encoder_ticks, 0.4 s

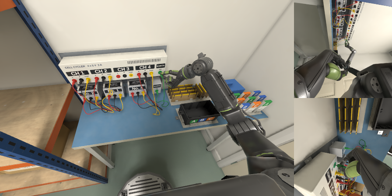R joints 40 36 -22 100 61 -79 156, 590 -177 224, 64 75 -17, 0 -21 -98, 0, tips 15 37 124, 17 58 125, 6 46 62, -10 43 56, -22 42 51. L joints -45 13 12 76 145 -104 -17, 70 212 48, -6 -75 66, -96 22 15, 10, tips 15 -34 125, 21 -59 126, 4 -59 126, -13 -60 122, -28 -62 109. Torso joints 444. Base. Head -9 49. Camera 97 -12 611, 65 -10 -75, -15 -99 0
2502,2455,1797,3186,2741,1148,3828,0,15,37,124,17,58,125,6,46,62,-10,43,56,-22,42,51,1539,2191,2188,2913,3694,859,1851,10,15,-34,125,21,-59,126,4,-59,126,-13,-60,122,-28,-62,109,444,0,0,2048,1951,2601

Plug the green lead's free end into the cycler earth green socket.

2548,2436,1779,3140,2747,1102,3850,0,18,62,113,21,32,113,6,45,63,-10,43,56,-21,41,51,1540,2192,2188,2913,3694,860,1852,10,15,-34,125,21,-59,126,4,-59,126,-13,-60,122,-28,-61,109,444,0,0,2048,1951,2601
